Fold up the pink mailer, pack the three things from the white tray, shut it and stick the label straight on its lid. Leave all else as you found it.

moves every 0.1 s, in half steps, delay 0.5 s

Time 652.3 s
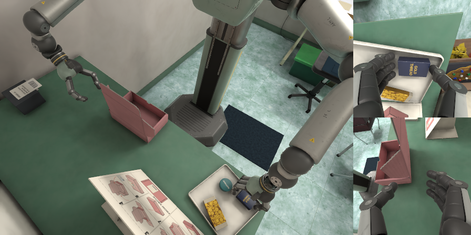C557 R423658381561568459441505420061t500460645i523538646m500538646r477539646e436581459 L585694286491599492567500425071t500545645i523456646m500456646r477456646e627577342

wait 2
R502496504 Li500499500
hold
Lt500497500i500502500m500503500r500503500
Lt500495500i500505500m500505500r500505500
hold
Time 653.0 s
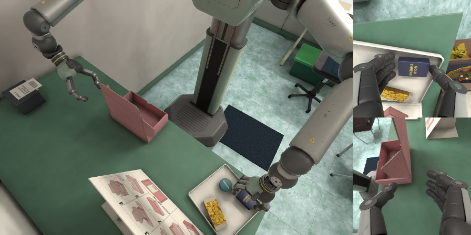C557 R423658381561568459441505420061t500460645i523538646m500538646r477539646e435581459 L585694286491599492567500425071t500545645i523456646m500456646r477456646e627577342

Lt500495500i500505500m500505500r500505500
Lt500495500i500505500m500505500r500505500
Lt500500501i500505500m500505500r500505500
Li500505500m500499500r500500501
Li500505500m500499500r500499500
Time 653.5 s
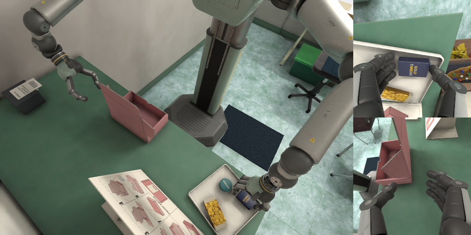C557 R423658381561568459441505420061t500460645i523538646m500538646r477539646e435581459 L585694286491599492566500425066t500543645i523457646m500459646r477459646e627577342

Li500505500
Lt500500499i500505500
hold
Lt500497499i500501500m500502500r500502500
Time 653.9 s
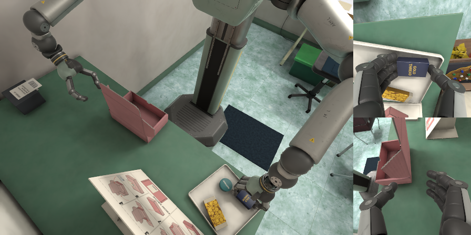C557 R423658381561568459441504420061t500460645i523538646m500538646r477539646e435581459 L585694286491599492566500425062t500542645i523462646m500462647r477463647e627577342

Lt500493499i500502500m500504500r500504500
Lt500489499i500504500m500505500r500506500
L500498502
L500492502t500489499i500506499m500506499r500506499
L500482502m500507499
L500466502i500506499r500507499
L500450502
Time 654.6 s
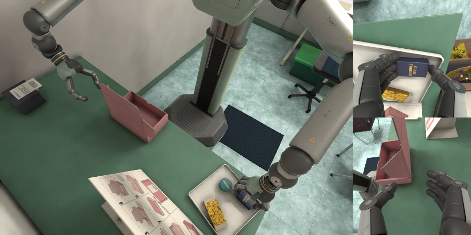C557 R423658381561568459441505420061t500460645i523538646m500538646r477539646e435581459 L585694286491599492567500425061t500541645i523465646m500462647r477463647e627577342

L498430504500498500500
L494416508e516462502
L488408512e516458502
L479414525e514462504
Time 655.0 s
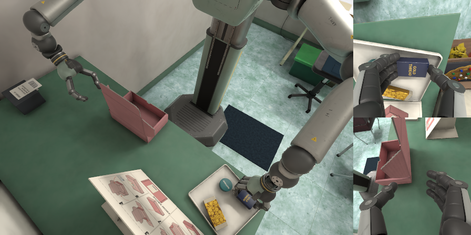C557 R423658381561568459441505420061t500460645i523538646m500538646r477539646e435581459 L585691286491599492566500425060t500540645i523467646m500463646r477463646e629575342

L457436551500498500500
L436460574502496500500
L424480586502494500500
L418494594500494500500
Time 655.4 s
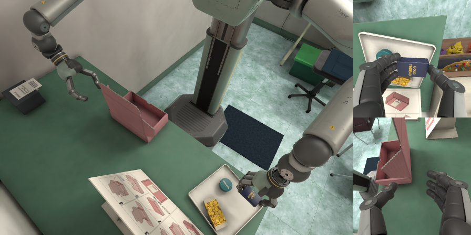C557 R423658381561568459441505420061t500460645i523538646m500538646r477539646e435581459 L583674287491599491567500426060t500540645i523468646m500463646r477463646e634567343

L418500596500494500500e454494485
L418498594502494500500e446494483
L416496594502494500500e434496482
L418498592
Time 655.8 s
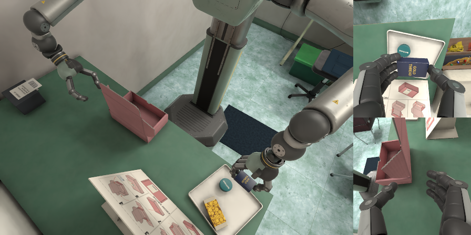C557 R423658381561568459441505420061t500460645i523538646m500538646r477539646e435581459 L571664301491599491569500428060t500540645i523468646m500463646r477463646e635564344

L412498590500496500500
L414502588500494500500
L406500584500494502500e394504495
L406502578502494500500e386502501
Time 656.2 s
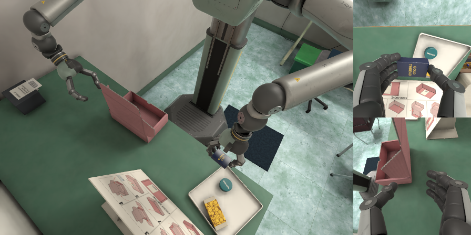C557 R423658382561568459441505420061t500460645i523538646m500538646r477539646e435581459 L555665318492599491572500430060t500540645i523468646m500463646r477463646e628563341

L404502572502494500500e382510509
L398502572500494502500e380510517
L400506572500494502500e383514525
Re508500488 L402504568500494502500e387514535
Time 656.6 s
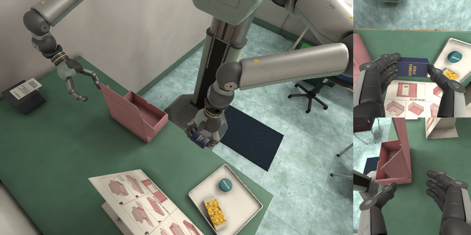C557 R423658381561568459441504420061t500460645i523538646m500538646r477539646e435582459 L533665339492599490575500434060t500540645i523468646m500463646r477463646e605563338

L402504568500496500500e387514541
L402506566500496500500e389516551
L401510558500494502500
L409522540
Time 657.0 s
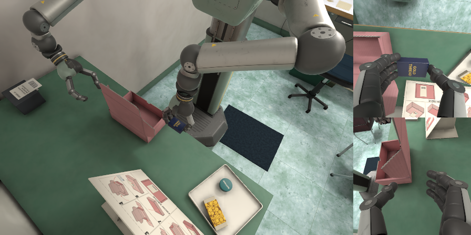C557 R423658382561568459441505420061t500460645i523538646m500538646r477539646e435581459 L513666352492599490577500437060t500540645i523468646m500463646r477463646e586565339

L432538502
L455552475
L473560469500498502500
L485562474
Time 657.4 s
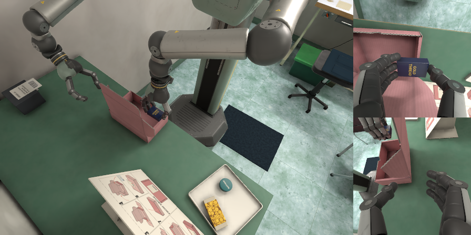C557 R423658382561568459441504420061t500460645i523538646m500538646r477539646e435581459 L491667367493599490580500440060t500540645i523468646m500463646r477463646e562567348

L496564488
L502558498
L504548500
L504536498e490520514
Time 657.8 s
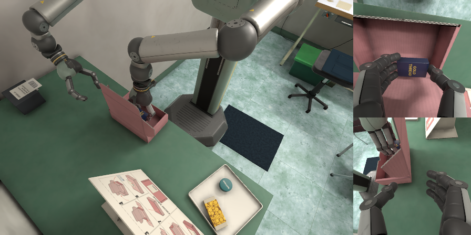C557 R423658382561568459441504420061t500460645i523538646m500538646r477539646e435581459 L476679366493599490581500442060t500540645i523468646m500463646r477463646e546576359

L504518500
hold
hold
hold
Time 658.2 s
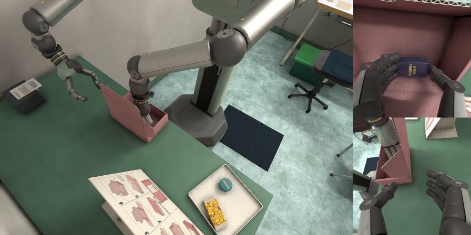C557 R423658382561568459441504420061t500460645i523538646m500538646r477539646e435581459 L475692364493599490581500442060t500540645i523468646m500463646r477463646e545584363

hold
L504498500
L506498500
L506498500
hold
